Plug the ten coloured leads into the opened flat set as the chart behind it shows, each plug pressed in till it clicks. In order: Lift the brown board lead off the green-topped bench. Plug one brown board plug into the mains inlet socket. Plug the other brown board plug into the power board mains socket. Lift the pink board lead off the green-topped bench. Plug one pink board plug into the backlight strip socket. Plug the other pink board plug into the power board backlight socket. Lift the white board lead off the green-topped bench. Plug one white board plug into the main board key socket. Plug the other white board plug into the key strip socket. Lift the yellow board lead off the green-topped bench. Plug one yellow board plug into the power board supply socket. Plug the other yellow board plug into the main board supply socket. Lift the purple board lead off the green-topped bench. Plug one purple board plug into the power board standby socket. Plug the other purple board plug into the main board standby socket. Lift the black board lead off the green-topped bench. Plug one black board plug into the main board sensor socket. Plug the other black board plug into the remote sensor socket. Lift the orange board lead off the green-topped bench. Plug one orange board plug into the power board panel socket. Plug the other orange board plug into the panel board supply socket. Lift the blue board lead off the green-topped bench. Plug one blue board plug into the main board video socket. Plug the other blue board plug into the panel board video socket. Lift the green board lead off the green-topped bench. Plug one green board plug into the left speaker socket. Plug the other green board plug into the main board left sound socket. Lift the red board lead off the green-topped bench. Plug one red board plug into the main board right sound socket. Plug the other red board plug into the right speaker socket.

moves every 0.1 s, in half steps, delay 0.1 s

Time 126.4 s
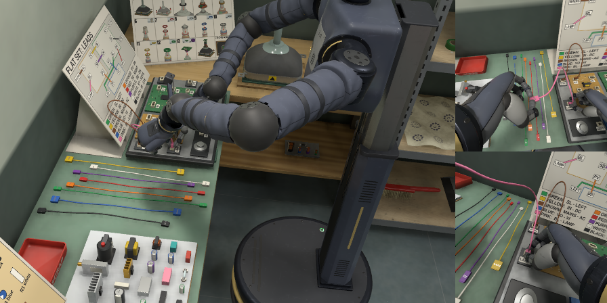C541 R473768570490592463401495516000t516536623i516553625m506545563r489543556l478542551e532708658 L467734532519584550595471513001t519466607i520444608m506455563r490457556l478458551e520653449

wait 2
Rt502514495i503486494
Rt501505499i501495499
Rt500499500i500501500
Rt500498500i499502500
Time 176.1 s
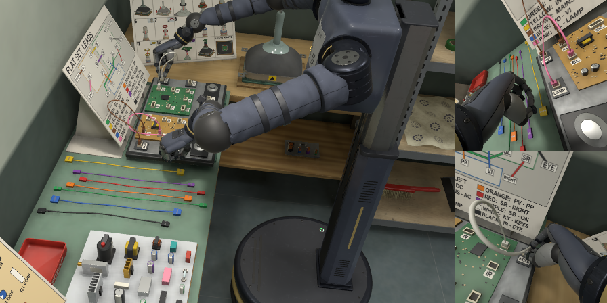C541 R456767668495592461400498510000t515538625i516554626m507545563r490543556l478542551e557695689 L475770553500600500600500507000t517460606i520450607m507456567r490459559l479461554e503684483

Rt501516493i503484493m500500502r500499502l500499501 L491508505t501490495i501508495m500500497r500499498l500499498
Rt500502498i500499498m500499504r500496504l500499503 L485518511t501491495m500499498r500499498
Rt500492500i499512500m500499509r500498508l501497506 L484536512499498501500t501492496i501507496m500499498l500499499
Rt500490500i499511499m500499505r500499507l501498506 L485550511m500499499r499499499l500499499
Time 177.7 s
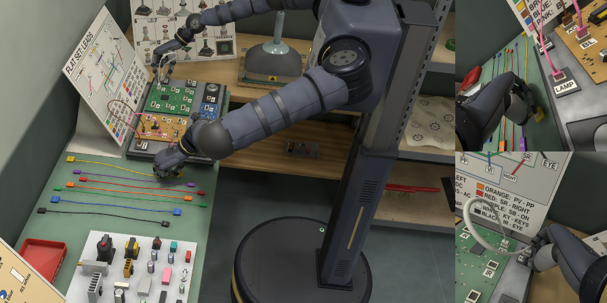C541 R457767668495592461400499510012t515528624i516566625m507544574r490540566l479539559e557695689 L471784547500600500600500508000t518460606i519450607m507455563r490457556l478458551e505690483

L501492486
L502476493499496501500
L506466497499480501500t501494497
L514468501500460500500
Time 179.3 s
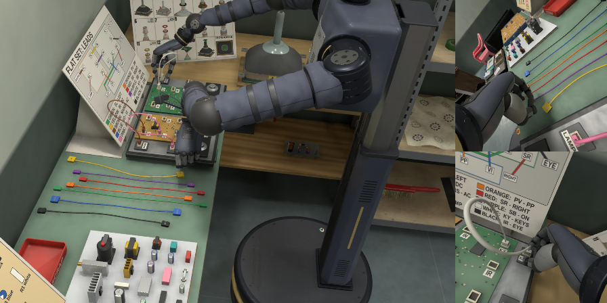C541 R457767667495592461400499510012t515528624i516566625m507544574r490540566l479539559e557695689 L482769545500600500510500599000t517460606i519450608m507455563r490457556l478458551e500687501

L500508500
hold
hold
L497500500500510500500
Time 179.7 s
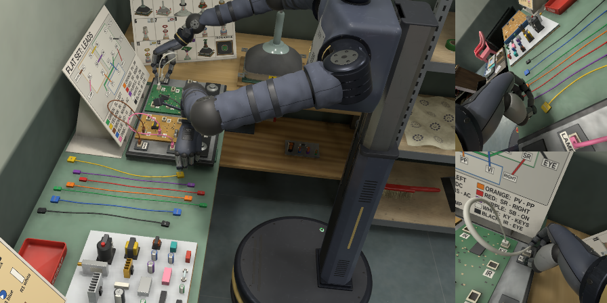C541 R457767668495592461400499510012t515528624i516566625m507544574r490540566l479539559e557695689 L482770545500600500510500600000t517460606i519450608m507455563r490457556l478458551e500688502

L494502503500522500500
L490504504500534500500
L487504504500546500500
L484506503500556500500
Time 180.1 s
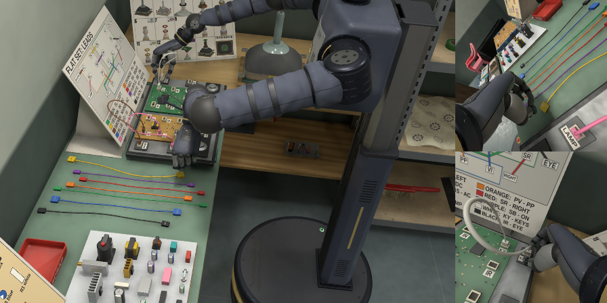C541 R457767668495592461400499510012t515528624i516566625m507544574r490540566l479539559e557695689 L480770546500600500534500594000t517460606i519450608m507455563r490457556l478458551e499685501

L483506505500562500500
L481506506500564500500
L483506508500566500500
L483506508500566500500
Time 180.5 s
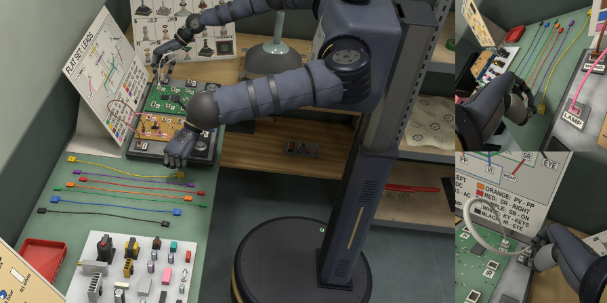C541 R457767668495592461400499510012t515528624i516566625m507544574r490540566l479539559e557695689 L476772547500600499574500568000t517460606i519450608m507455563r490457556l478458551e498680498

L483506505500564500500
L483508505503562500500
L483510505503560500500
L487522504500552500500
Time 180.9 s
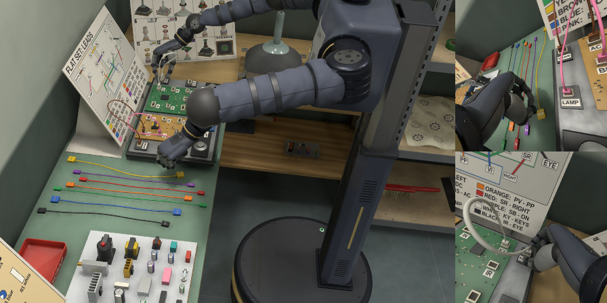C541 R457767668495592461400499510012t515528624i516566625m507544574r490540566l479539559e557695689 L473774549500600500597500526000t517460606i519450608m507455563r490457556l478458551e498675493

L490536504500540500500
L494544503500522500500
L497540500
L500528500
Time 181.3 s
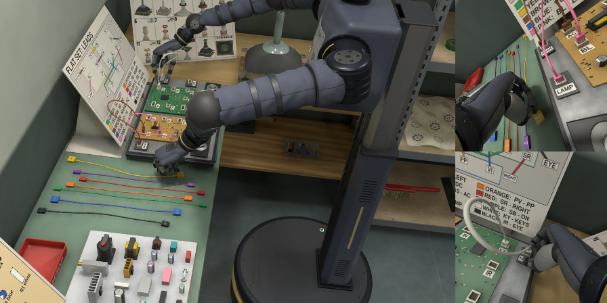C541 R457767668495592461400499510012t515528624i516566625m507544574r490540566l479539559e557695689 L471782549500600499600500507000t517460606i519450608m507455563r490457556l478458551e499678493

L500516500
L500506497
L500506492
L499506484
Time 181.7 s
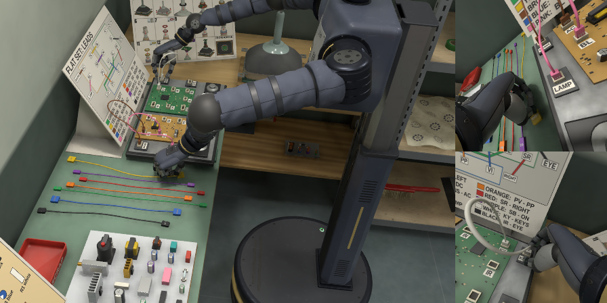C541 R457767668495592461400498510012t515528624i516566625m507544574r490540566l479539559e557695689 L471784549500600500600500507000t518460606i519450608m507455563r490457556l478458551e499680493

L500506476e507508475
L500506473e510512469
L502506472i501506496e512512468
L500506476
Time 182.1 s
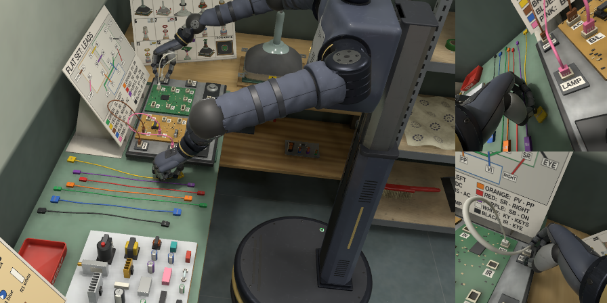C541 R457767668495592461400499510012t515528624i516566625m507544574r490540566l479539559e557695689 L471784545500600500600500507000t518460606i519450607m507455563r490457556l478458551e500681487

L500502482
L499490487
L500474494500496500500
L507466502501478501500
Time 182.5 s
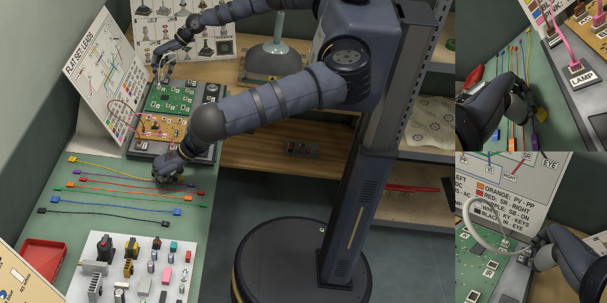C541 R457768668495592461400499510012t515528624i516566625m507544574r490540566l479539559e557695689 L471781542500600499600500508000t518460606i519450607m507455563r490457556l478458551e501679485

L512468505501458501500
L518476505500442500500
R501500501 L518478508499432499500i501505497
L519480507499428499500
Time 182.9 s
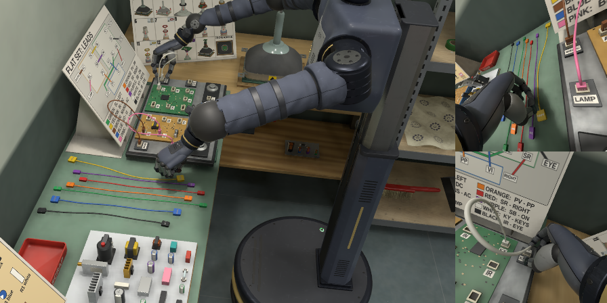C541 R457767668495592461400499510012t515528624i516566625m507544574r490540566l479539559e557695689 L474775543500600500588500547000t518460606i519450607m507455563r490457556l478458551e500681489

L521480505500426500500e493510544
R500500500 L522478504500426500500
L521478505499428499500
R499500499 L521480505499428499500
